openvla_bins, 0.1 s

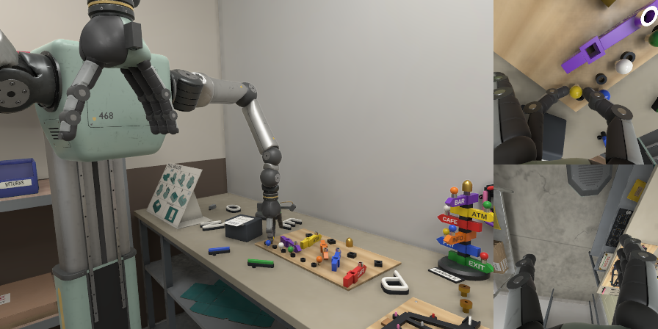R -181 -56 468, 4 99 13, 63 -13 77, 126, tips 0 -75 145, 23 74 147, 0 74 147, -23 74 147. L 98 279 1258, 4 99 13, -25 14 -96, 20, tips 0 20 145, 23 -101 131, 0 -18 147, -23 -100 132. Base. Camera 485, -4 -99 -13

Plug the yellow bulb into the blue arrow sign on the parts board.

128 128 128 128 128 128 255 128 128 128 128 128 128 128 128 128 128 128 128 128 128 128 128 128 128 5 128 126 128 128 128 128 128 129 128 128 128 128 128 128 128
